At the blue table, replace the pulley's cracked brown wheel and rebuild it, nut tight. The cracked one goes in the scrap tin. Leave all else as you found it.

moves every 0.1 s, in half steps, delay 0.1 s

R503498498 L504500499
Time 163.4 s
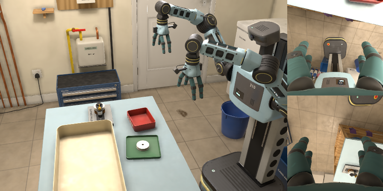C531 R526651630500600500541500409112t519434631i519566631m481566631r481434631e592625655 L554662526500600500458500591112t519566631i519434631m481434631r481566631e625626505

R503496498 L503496501
R502488499e497490499 L502488499e497492502
R503474501e497476499 L502476499e498478501
R503460501e498462501 L503462498e497462499
R504448499e499450498 L504448499e498452501
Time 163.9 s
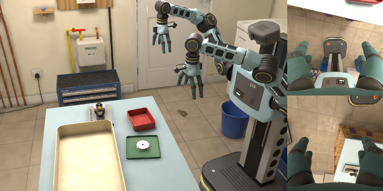C531 R526650630500600500541500409112t519434631i519566631m481566631r481434631e592623655 L554661526500600500458500591112t519566631i519434631m481434631r481566631e625625506

R503436498e497444495 L504436499e497448502
R503428498e496440491 L504428499e494446506
R503430498e496440493 L503432498e496446505
R504436499e498442497 L502438499e496446505
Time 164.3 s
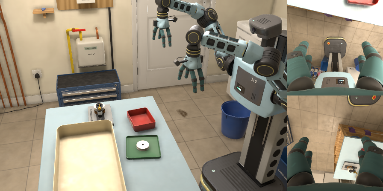C531 R526641630500600500541500409112t519434631i519566631m481566631r481434631e592615655 L554652526500600500458500591112t519566631i519434631m481434631r481566631e625617506

R503440501e498442497 L502440499e497446502
R503444501e497444499 L503444501e497444499
R502442499e497442499 L504442499e497444499
R503442498e497442499 L503442498e498442501
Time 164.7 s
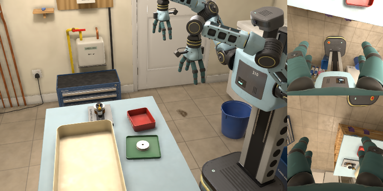C531 R526631630500600500541500409112t519434631i519566631m481566631r481434631e592606654 L554642526500600500458500591112t519566631i519434631m481434631r481566631e625608506

R503440498e499442498 L503440498e498442501
R503440498e499442498 L503440498e498444501
R504440499e499442498 L504440499e498444501
R504440499e499442498 L504442499e498444501
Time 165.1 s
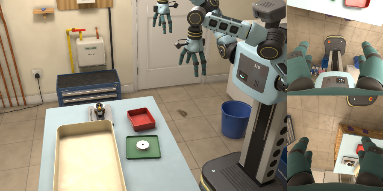C531 R526623630500600500541500409112t519434631i519566631m481566631r481434631e592597654 L554634526500600500458500591112t519566631i519434631m481434631r481566631e625599506

R504442499e497444499 L504444499e497444499
R503442498e497444499 L503444498e497446499
R503440498e496444498 L503442498e497446502
R502442499e498444497 L502442499e497446502
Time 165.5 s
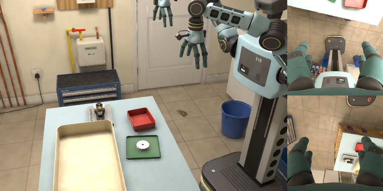C531 R526613630500600500541500409112t519434631i519566631m481566631r481434631e592587655 L554624526500600500458500591112t519566631i519434631m481434631r481566631e625590506

R502442499e499442498 L503442501e497446502
R504448499e499444503 L504448499e499444498
R504456499e501448504 L504458499e501446494
R504470499e501462504 L503470498e499460496
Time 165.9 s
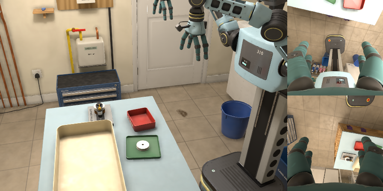C531 R526604630500600500541500409112t519434631i519566631m481566631r481434631e592578654 L554615526500600500458500591112t519566631i519434631m481434631r481566631e625581506

Re498480501
hold
hold
hold
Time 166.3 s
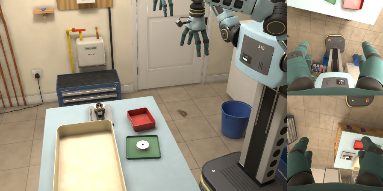C531 R526601630500600500541500409112t519434631i519566631m481566631r481434631e592574655 L554611526500600500458500591112t519566631i519434631m481434631r481566631e625576505

hold
hold
B499498502
B498495507
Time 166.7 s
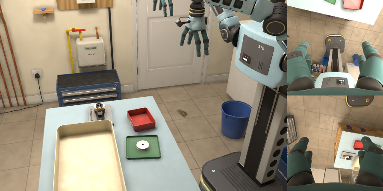C531 R526600630500600500541500409112t519434631i519566631m481566631r481434631e592574655 L554611526500600500458500591112t519566631i519434631m481434631r481566631e625576505

B496490513
B495485518
B493480523
B491476529
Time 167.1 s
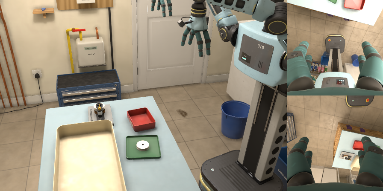C531 R523600629500600500545500411112t519434631i519566631m481566631r481434631e589574657 L556611526500600500455500589112t519566631i519434631m481434631r481566631e627576508

B490472535
B489468540
B488464544
L503500501 B486460549
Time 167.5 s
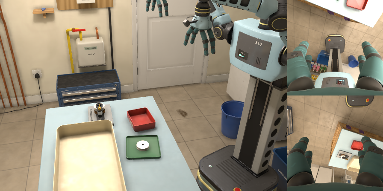C531 R517600627500600500555500416112t519434631i519566631m481566631r481434631e580574662 L560611529500600500445500584112t519566631i519434631m481434631r481566631e633576518

B485456554
B485453558
B484450561
B483447565
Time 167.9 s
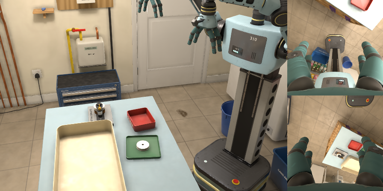C531 R508600623500600500568500426112t519434631i519566631m481566631r481434631e565574667 L567611533500600500432500573112t519566631i519434631m481434631r481566631e640576533

B482444569
R503498501 B482441572
B481439574
B480438576
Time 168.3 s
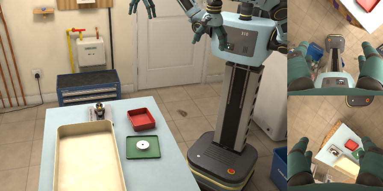C531 R499600616500600500580500440112t519434631i519566631m481566631r481434631e545574670 L573611539500600500420500560112t519566631i519434631m481434631r481566631e645576554

B480436578
B480435579
B480434580
B480434581
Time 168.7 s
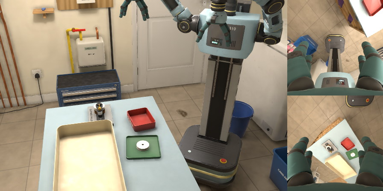C531 R488600604500600500593500463112t519434631i519566631m481566631r481434631e521574669 L579611549500600500407500537112t519566631i519434631m481434631r481566631e645576580

B480433581
B479434581
B479434580
B480435579
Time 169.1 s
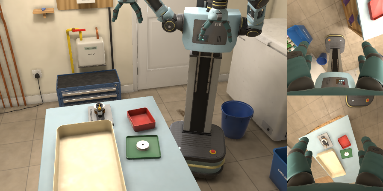C531 R480600591500600500599500486112t519434631i519566631m481566631r481434631e497574662 L583611559500600500401500513112t519566631i519434631m481434631r481566631e640576605

B481436578
B481438576
B481439574
B481442571
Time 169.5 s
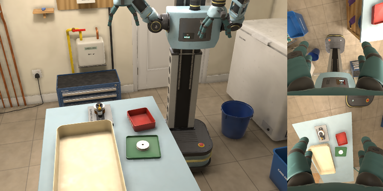C531 R477600577500600500600500510112t519434631i519566631m481566631r481434631e477574649 L584611569500600500400500490112t519566631i519434631m481434631r481566631e628576627

B482444569
B483447565
B484450562
B485453557
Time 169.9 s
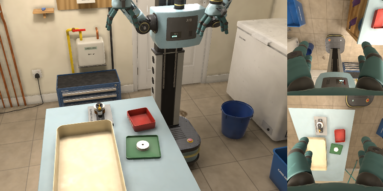C531 R477600566500600500596500527112t519434631i519566631m481566631r481434631e462574635 L583611578500600500404500472112t519566631i519434631m481434631r481566631e615576645

B486456553
B486460549
B487465545
B489469539
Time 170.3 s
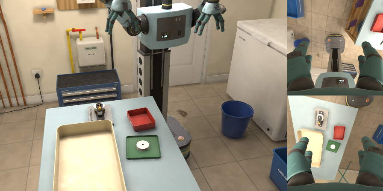C531 R478600554500600500590500544112t519434631i519566631m481566631r481434631e452574621 L581611585500600501410500456112t519566631i519434631m481434631r481566631e601576656

B491472534
B492476529
B493481523
B494486517
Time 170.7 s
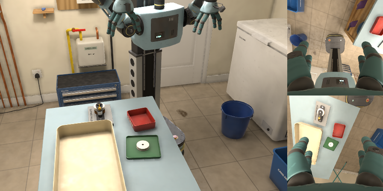C531 R480600549500600500585500552112t519434631i519566631m481566631r481434631e447574612 L579611589500600500415500448112t519566631i519434631m481434631r481566631e592576662

B496491512
B498495507
hold
hold
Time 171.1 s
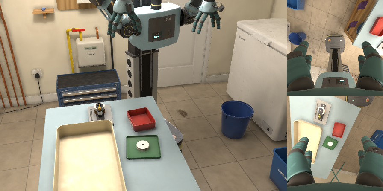C531 R481600547500600500583500555112t519434631i519566631m481566631r481434631e445574609 L579611591500600500417500445112t519566631i519434631m481434631r481566631e588576665

hold
hold
hold
hold
